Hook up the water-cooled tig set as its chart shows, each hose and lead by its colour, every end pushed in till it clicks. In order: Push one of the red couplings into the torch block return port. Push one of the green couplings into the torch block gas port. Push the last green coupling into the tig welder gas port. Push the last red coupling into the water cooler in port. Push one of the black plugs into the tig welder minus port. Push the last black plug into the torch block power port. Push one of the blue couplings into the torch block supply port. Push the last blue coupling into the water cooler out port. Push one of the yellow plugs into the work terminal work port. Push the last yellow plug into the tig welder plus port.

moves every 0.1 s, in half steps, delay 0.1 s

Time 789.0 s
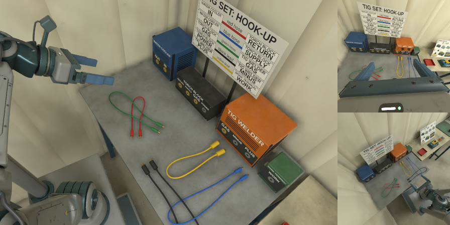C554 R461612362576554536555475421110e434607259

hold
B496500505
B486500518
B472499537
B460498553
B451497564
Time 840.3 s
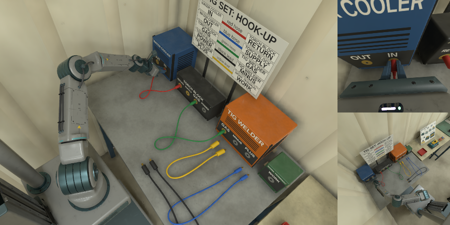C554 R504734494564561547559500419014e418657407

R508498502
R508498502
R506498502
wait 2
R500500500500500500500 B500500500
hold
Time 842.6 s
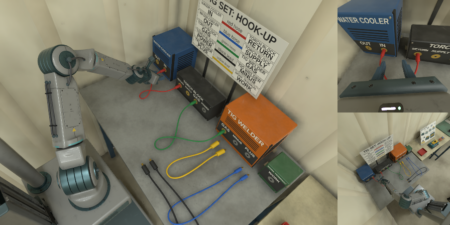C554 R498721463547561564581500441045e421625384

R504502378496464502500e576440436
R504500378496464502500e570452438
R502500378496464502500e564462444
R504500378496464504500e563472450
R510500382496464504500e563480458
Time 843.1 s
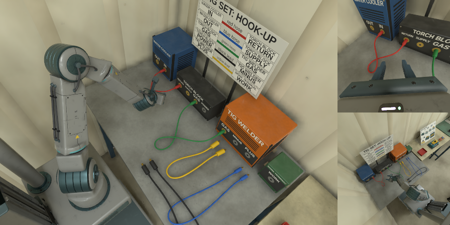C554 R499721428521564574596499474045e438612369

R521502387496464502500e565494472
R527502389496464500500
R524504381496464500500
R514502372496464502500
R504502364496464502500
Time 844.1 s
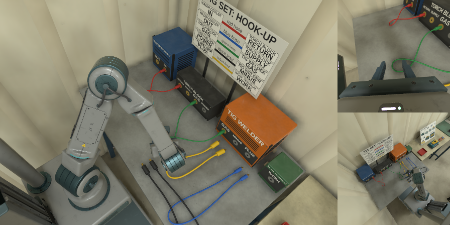C554 R499722365475568569594499535045e471616357

R501542416498474502500e574510424
R502544440498482500500e557496392
R503540456500486498500e543496395
R501534470500488498500e534504419
R501528480498492500500e522506445
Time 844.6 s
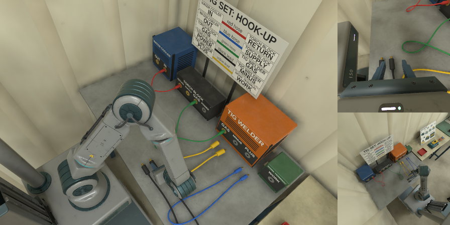C554 R500732347462568563585499553045e486617334

hold
R500504498
hold
hold
R492512508500498500486e504502494
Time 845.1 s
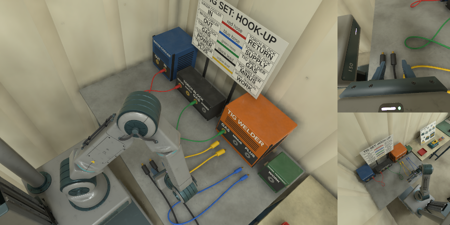C554 R500735345460569561584500555045e487618331

R483522519e510504488
R479530525e513506482
R481534525e517510475
R485534518e519514471
R490530514e519514471
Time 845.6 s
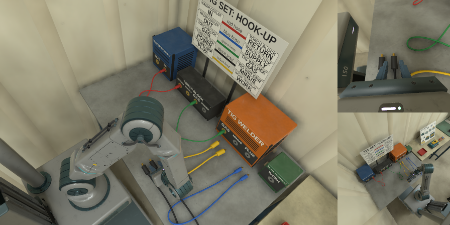C554 R495742350459569560583500556031e491620326

R494522508e515512478
R496514504500500498500e512506486
R498508502e506502492
hold
hold
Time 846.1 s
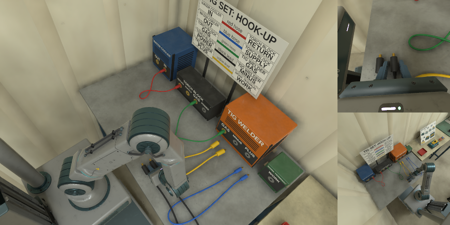C554 R494747352460569560583500556031e494622322

R500498500500500500468
hold
hold
hold
hold
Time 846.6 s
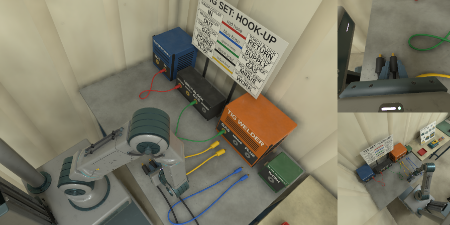C554 R494747352460569560583500556021e494622322

hold
R504480500500502500500
R510454502500506502500
R520426503498512502500
R536410505498518500500
R560418510500530500500
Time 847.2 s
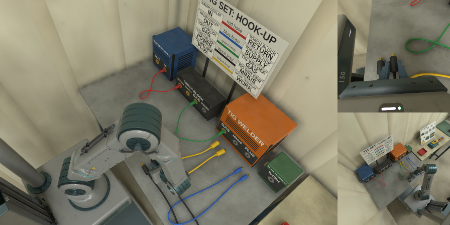C554 R499733353465570563587501548021e482613322

R581440516502544500500
R593468519502550500500
R595486519500550500500
R595498517500550500500
R597500517500550500500
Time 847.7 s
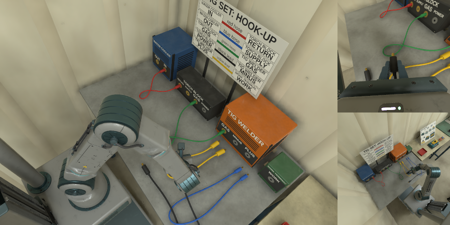C554 R520724357490569572599501512021e478611322

R595502517500550498500
R594502515500550498500
R594502515498552500500
R594502513498552500500
R592502513500550498500
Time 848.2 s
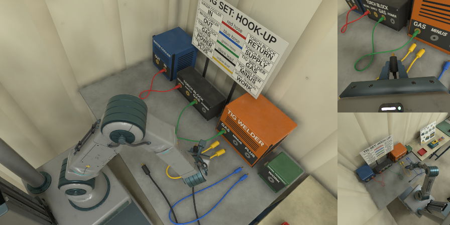C554 R547724361526569567593501463021e481612325

R592502513500550498500
R586504511498548500500
R578508512498542500500
R570516512498538498500
R562526514498534500500
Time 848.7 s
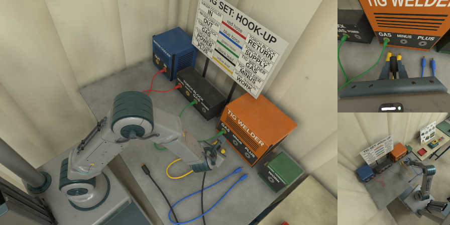C554 R568725364549569553573501432021e485616330

R553542520498526500500
R545552525500520498500
R535544523500512498500
R525526519
R512510510498502500500
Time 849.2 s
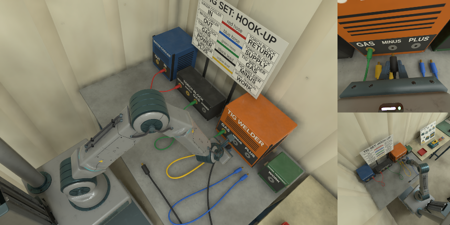C554 R581735370559569543559501419021e494624339

R504504504
hold
hold
R504502506500502500500
R510502512500504500500
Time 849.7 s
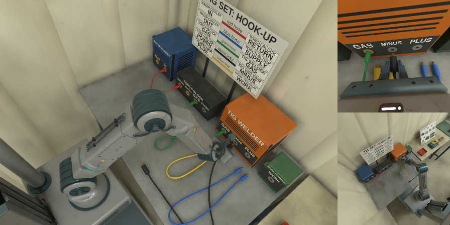C554 R582735371559569542558500419021e494625340

R514500514
R516500512
R516500512
R518500513
R522500515
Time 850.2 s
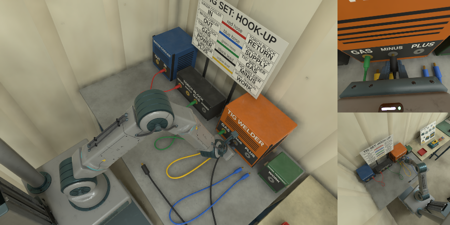C554 R585735373559569541557500418021e496627341

R523500517
R520500515
R514500510
R508500506
R502500502
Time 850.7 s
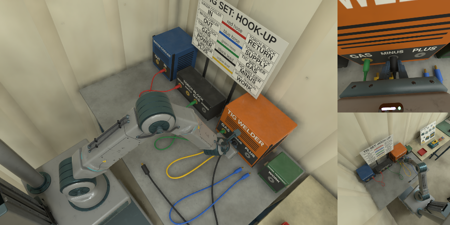C554 R587735375559570541557500418021e497628340

R502500500
hold
hold
R502500502502502500525
hold
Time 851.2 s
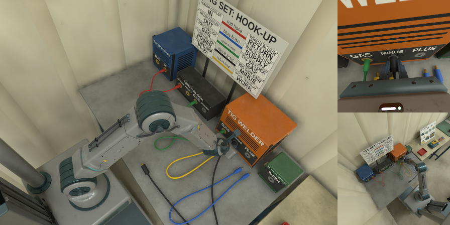C554 R587735375559569541557500418037e497628341

hold
hold
R494490496500498500500
R486474490500496500500
R467454481500490500500
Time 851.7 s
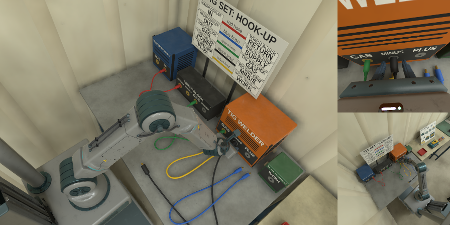C554 R586734375559569542557501418046e495626339

R443440474500480500500
R421444468500468500500
R405462467500458500500
R397484465500452500500
R397496467500450500500
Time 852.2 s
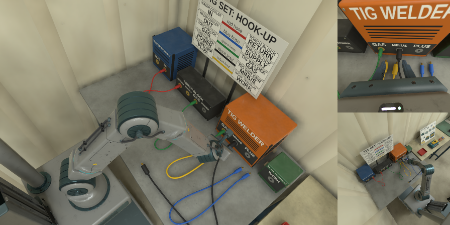C554 R565722366544569557579500439046e483614327

R397500467500450502500
R397500467500450502500
R395500465500450502500
R395502465500448502500
R395502465500448500500
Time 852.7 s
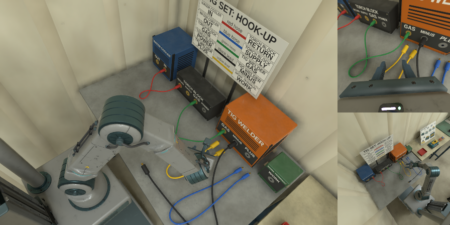C554 R540722358518569570597500475046e477610321

R397500463502450500500
R395500463500450502500
R395500461500450502500
R395508461500448502500
R395518459500448502500
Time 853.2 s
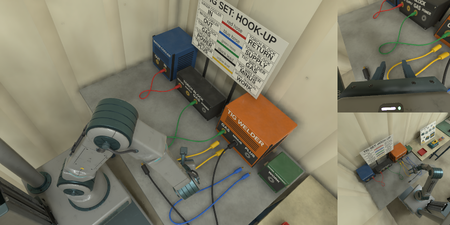C554 R512722349486569571598500520046e473608317

R405536461500454502500
R417554466500462500500
R439558474500472500500
R464546485500482500500
R482528493
